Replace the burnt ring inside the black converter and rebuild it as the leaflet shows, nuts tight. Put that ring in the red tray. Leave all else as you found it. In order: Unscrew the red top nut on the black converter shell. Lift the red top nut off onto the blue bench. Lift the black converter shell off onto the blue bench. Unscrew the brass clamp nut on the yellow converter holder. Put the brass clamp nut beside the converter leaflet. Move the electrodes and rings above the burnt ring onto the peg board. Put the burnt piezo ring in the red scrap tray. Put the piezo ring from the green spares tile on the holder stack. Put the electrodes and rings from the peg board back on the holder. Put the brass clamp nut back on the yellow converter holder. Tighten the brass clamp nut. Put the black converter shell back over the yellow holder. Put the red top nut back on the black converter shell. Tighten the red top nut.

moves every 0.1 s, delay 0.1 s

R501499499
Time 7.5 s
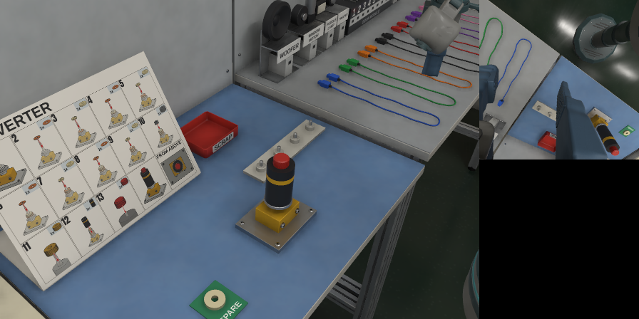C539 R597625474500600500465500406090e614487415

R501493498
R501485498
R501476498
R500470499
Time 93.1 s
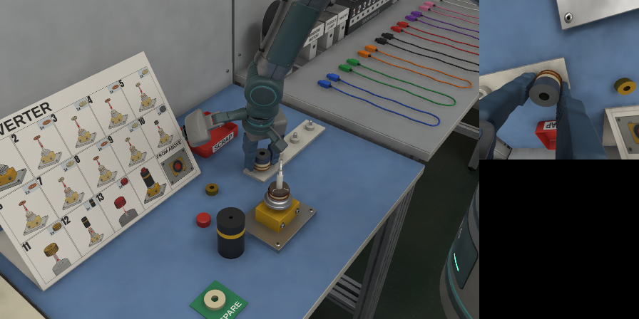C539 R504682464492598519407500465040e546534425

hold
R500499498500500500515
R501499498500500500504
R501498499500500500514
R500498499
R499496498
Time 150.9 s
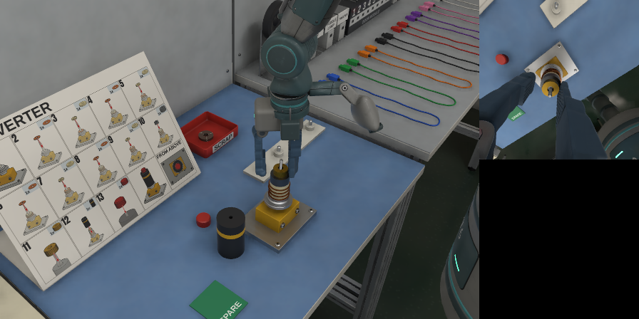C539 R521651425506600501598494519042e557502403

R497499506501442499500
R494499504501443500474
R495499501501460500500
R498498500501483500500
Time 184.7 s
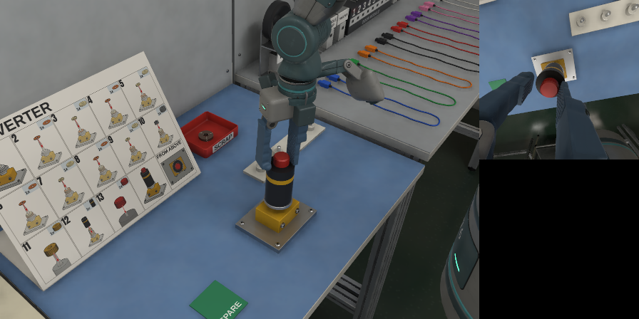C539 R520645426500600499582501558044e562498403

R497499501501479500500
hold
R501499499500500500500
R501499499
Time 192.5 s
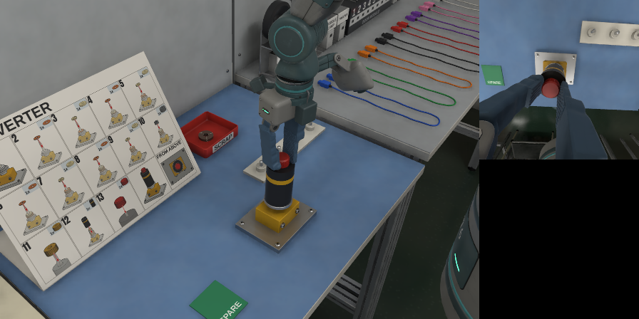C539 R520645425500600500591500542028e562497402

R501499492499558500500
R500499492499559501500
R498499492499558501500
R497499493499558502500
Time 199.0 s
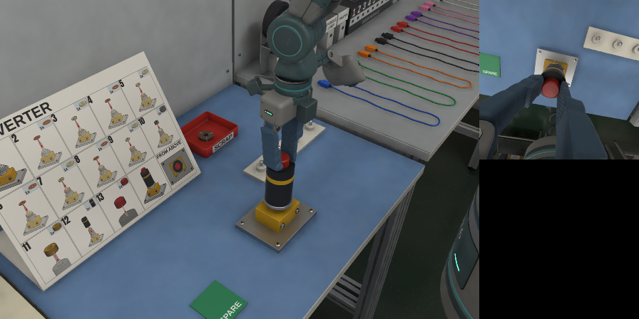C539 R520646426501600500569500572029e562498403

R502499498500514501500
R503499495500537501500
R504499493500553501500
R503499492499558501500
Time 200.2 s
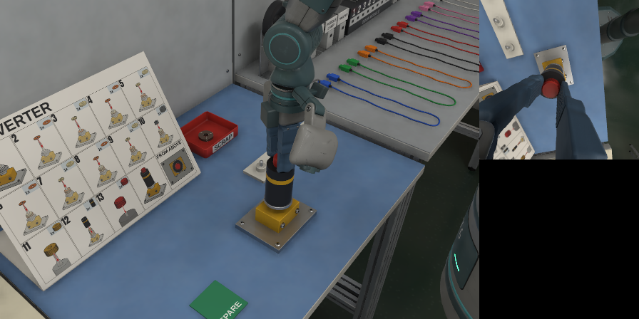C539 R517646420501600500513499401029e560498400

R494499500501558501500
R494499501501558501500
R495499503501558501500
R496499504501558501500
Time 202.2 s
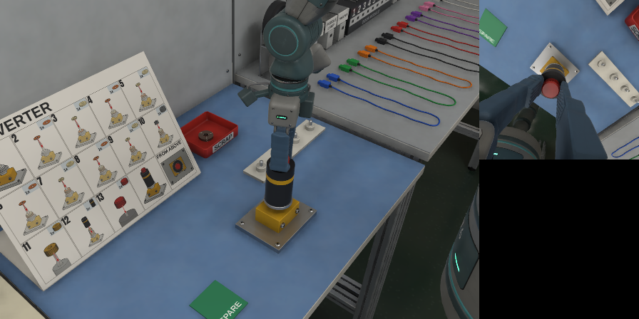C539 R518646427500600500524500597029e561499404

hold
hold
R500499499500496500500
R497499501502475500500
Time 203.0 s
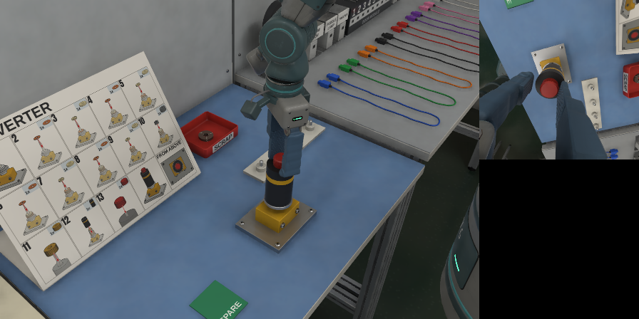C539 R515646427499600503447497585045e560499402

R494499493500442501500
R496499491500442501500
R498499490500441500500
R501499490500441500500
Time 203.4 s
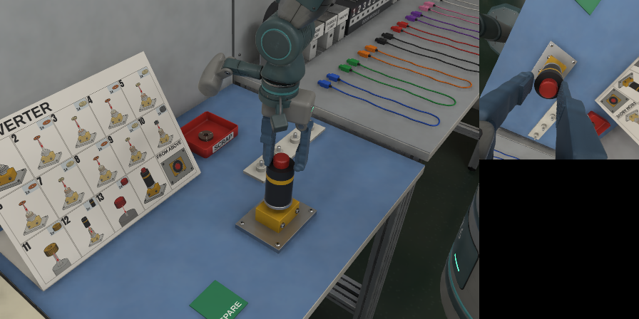C539 R512646424497600501401497512045e559499401

R502499491500442500500
R504498491499442500500
R506498492499442500500
R508499493500442500500
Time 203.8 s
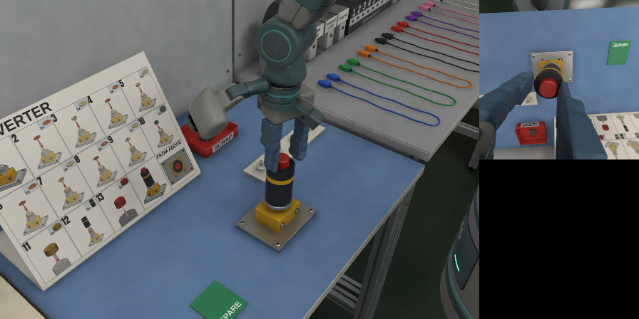C539 R514646421497600498428497431045e560499400

R509500495500442500500
R509499497500442500500
R509499498500442499500
R510499500500442499500
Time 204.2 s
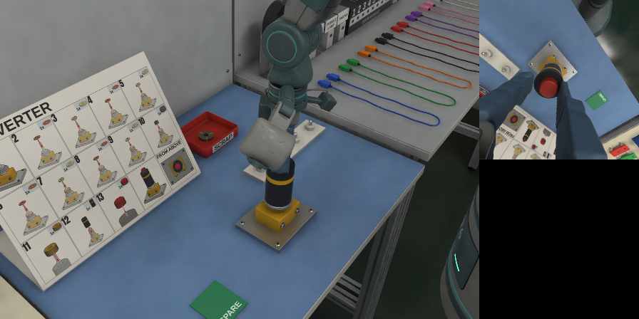C539 R517646419500600497508497400045e560498400

R510499502500442499500
R509499505500442499500
R507499506500442499500
R505499507500442500500
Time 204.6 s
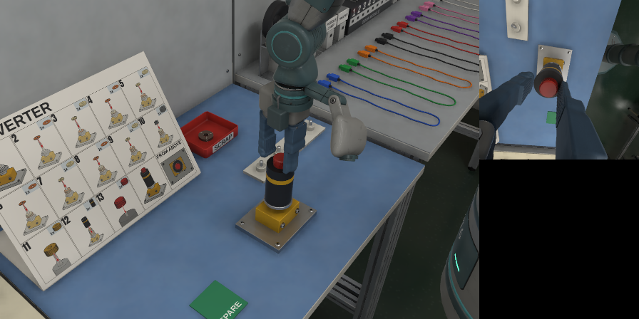C539 R521646421503600498582496443045e561498401

R504499508501442500500
R502499509501442500500
R500498508501441499500
R497499507501442499500
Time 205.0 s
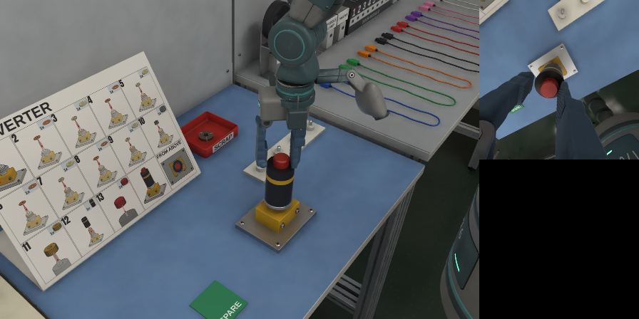C539 R521646425503600500596497528045e561498402

R496499505501446500473
R497499502500466500500
hold
hold
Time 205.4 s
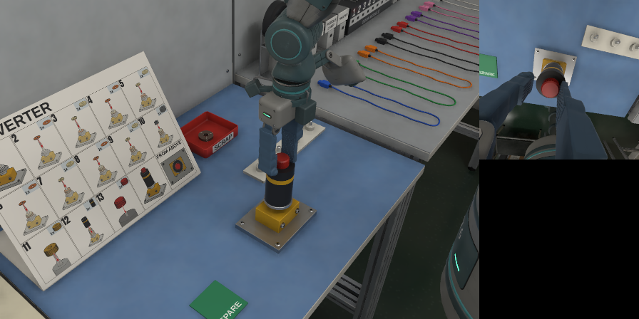C539 R520646426503600502569497572030e561499402

hold
hold
R501499499500504501500
R502499497500524501500
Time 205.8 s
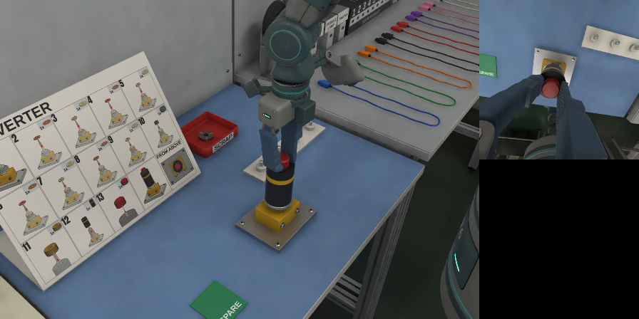C539 R520646426503600502571496570028e561499402

R504499494500547501500
R503499493500557501500
R502500492499558501500
R500500492499558501500
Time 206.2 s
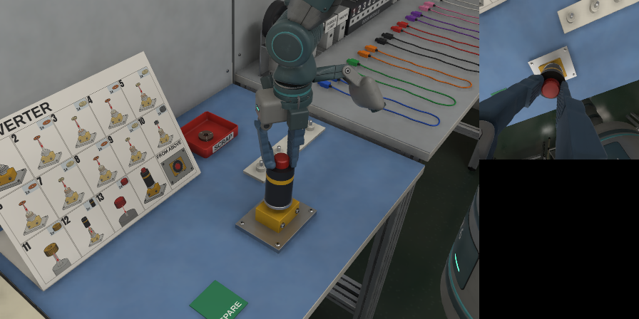C539 R521646424504600501600496500028e561498401

R499500492499558501500
R497500492499558502500
R496500493499559502500
R495500494499559502500
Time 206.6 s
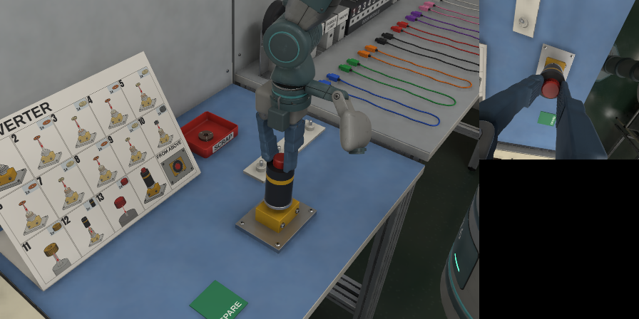C539 R519646421503600497563496422028e560498401

R494500496500558501500
R494500497500558501500
R494500499500558501500
R494500500500559501500
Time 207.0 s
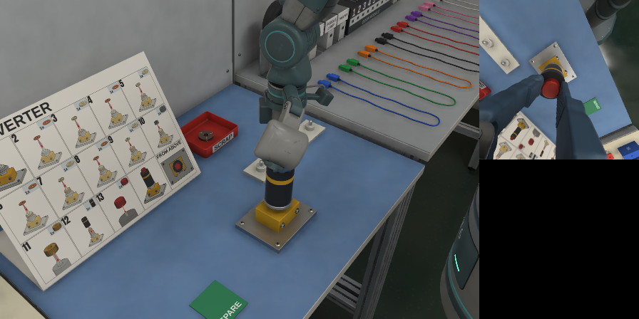C539 R516646420500600497481497402029e560499401

R494500502500560501500
R495500503500560501500
R496500505500560501500
R498500506500561500500
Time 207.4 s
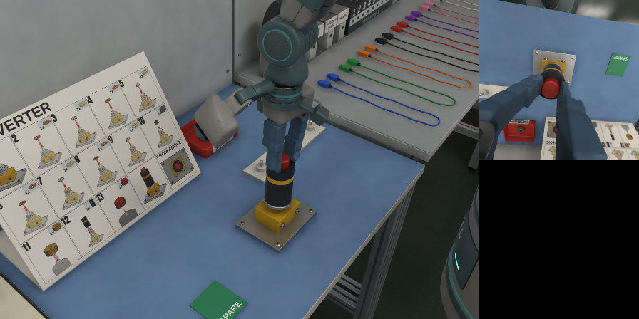C539 R514646422497600498412496452029e559499401

R499500507500561500500
R501500507501561500500
R503500507500561500500
R504500507501560501500
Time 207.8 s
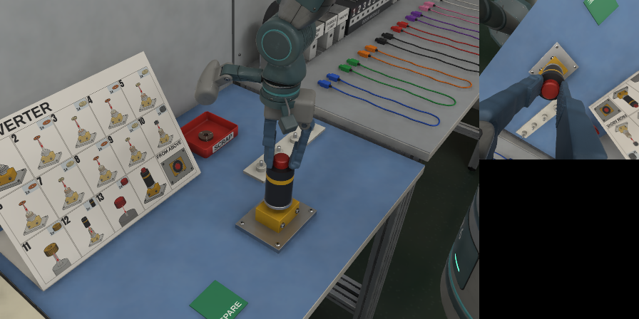C539 R513646425497600501408497538029e559499402

R506500507500560500500
R508500505500561500500
R509500503500560500500
R510500501499561500500
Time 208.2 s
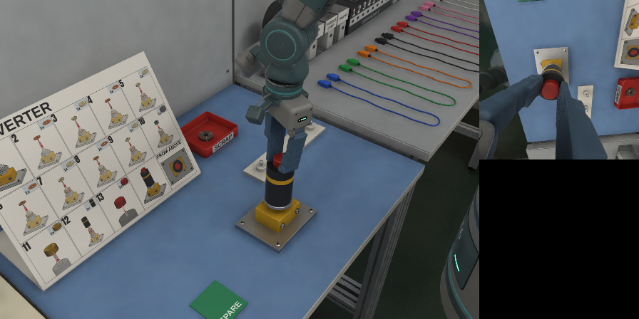C539 R515646427498600503471497596029e560499402

R510500500500556500500
R508500499499536499500
R505500498500514499500
hold
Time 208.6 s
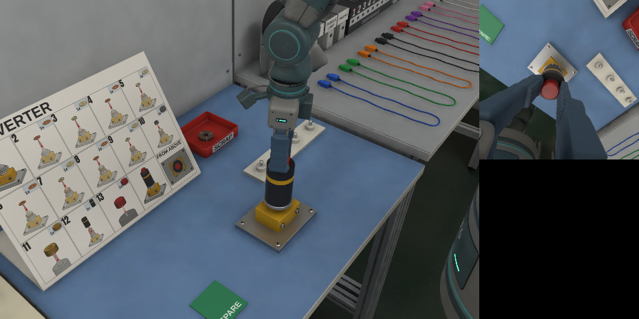C539 R518646427501600504523496597029e560499402

hold
R502500499500501500515
hold
hold
hold
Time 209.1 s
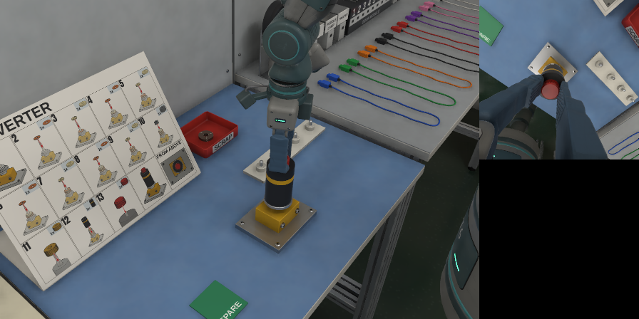C539 R518646427501600504524496597044e560499402

hold
hold
R501500499500496500500
R498499500500476500500
R495498501500454500500
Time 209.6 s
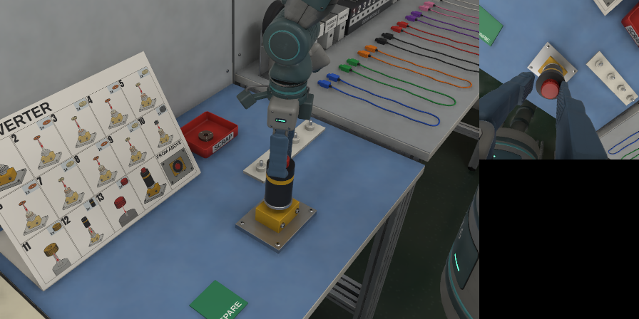C539 R518646427501600504518496598044e560499403

R492498499500443500500
R492499497500442500500
R493499494500442500500
R495498493500442501500
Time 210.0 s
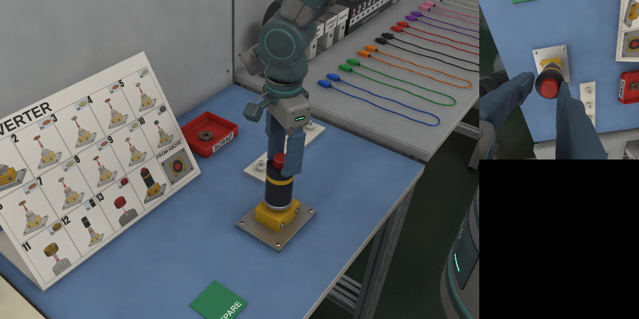C539 R514646427498600503439497579044e559500402

R497498491500443501500
R500499491500447500474
R501499494500467500500
hold
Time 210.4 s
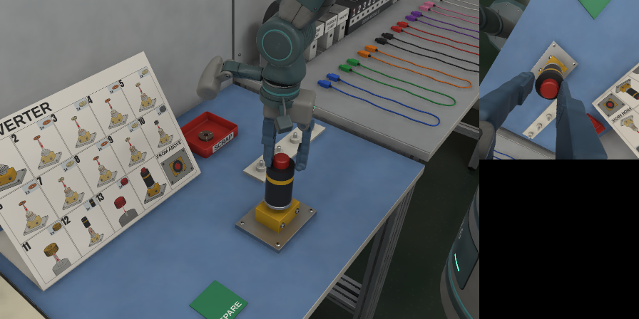C539 R513646424497600501401497510036e559499401

R501498500499499501500
R501498501500504500500
R501499503500524500500
R503499506500547500500
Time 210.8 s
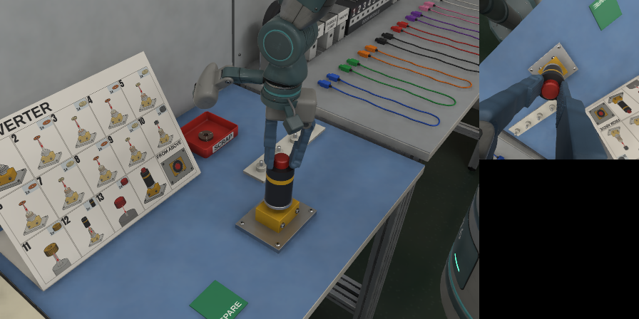C539 R513646424497600501401496512029e559499402

R505499507500559500500
R506499506500559500500
R508499504500560500500
R509500503501559500500
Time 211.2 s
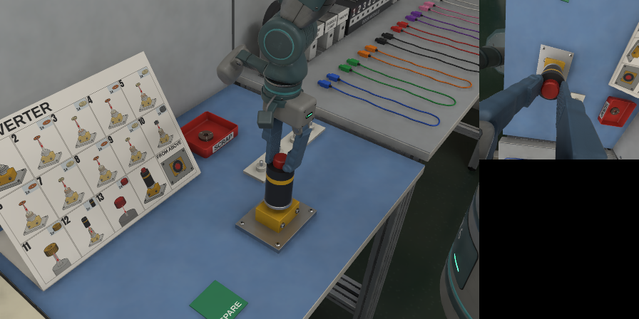C539 R515646427498600502442497581029e560499402

R509500500500560500500
R509500499499556500500
R506500498499535500500
R504500498500514499500
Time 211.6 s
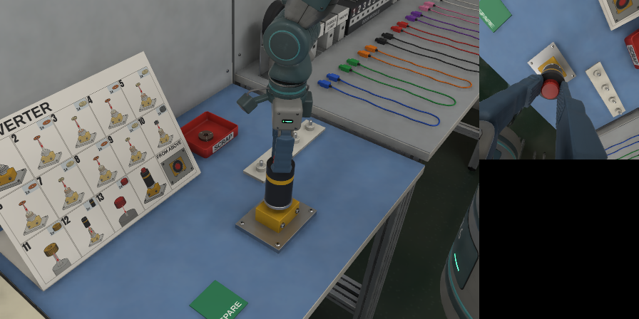C539 R517646427500600503518497598029e560499403

hold
hold
R502500499500501500515
hold
hold
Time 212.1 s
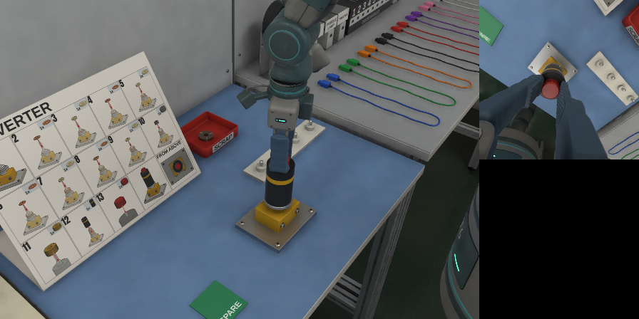C539 R518646427501600503524496597029e560499402

hold
hold
R501499500
R501497501
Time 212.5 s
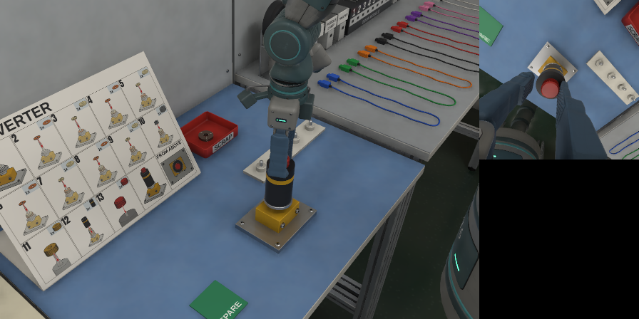C539 R518646427501600503524496597044e560499403

R501488501
R502477500500499500500
R506466499500495500500
R510461497500489500500
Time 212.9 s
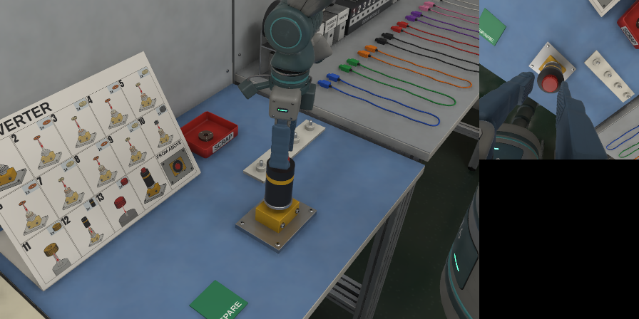C539 R519637428501600503521497598044e566494400

R521464495500476500500
R532470493500463500500
R537477491500457499500
R538483491500455499500
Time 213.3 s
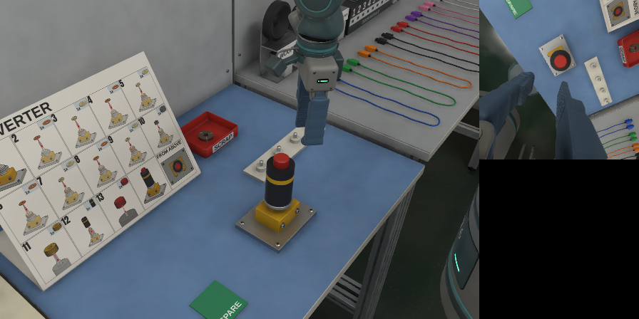C539 R531624425499600503473496596044e581483394

R537486491500456499500
R535488492500459500500
R528490493500468500500
R519493495500478499500
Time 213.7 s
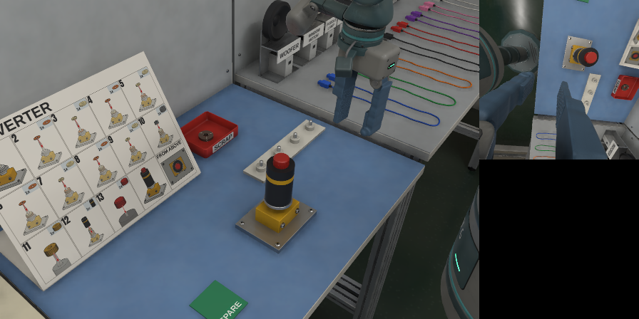C539 R545619422496600503423496564044e594477389

R510496497500488499500
hold
hold
hold
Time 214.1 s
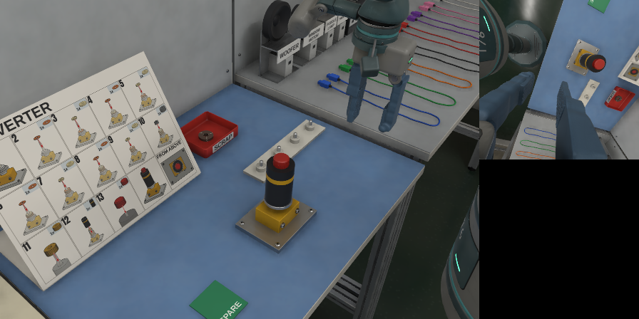C539 R547619422497600502417496555044e596477388

hold
hold
hold
hold
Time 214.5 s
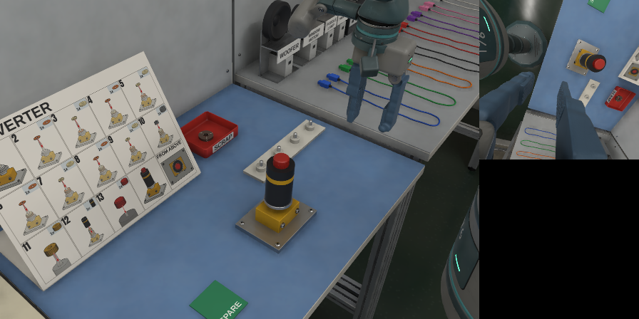C539 R547619421497600502417496556044e596477388

hold
hold
hold
hold
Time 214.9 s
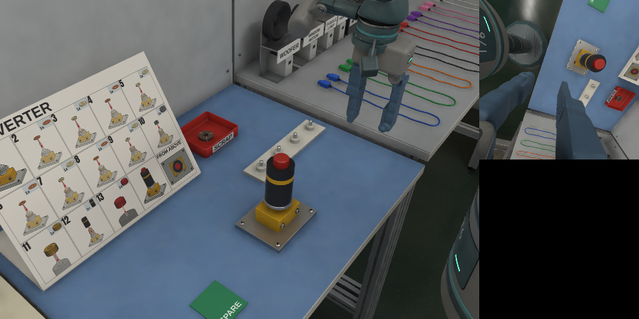C539 R547619421497600502417496556044e596477388

done
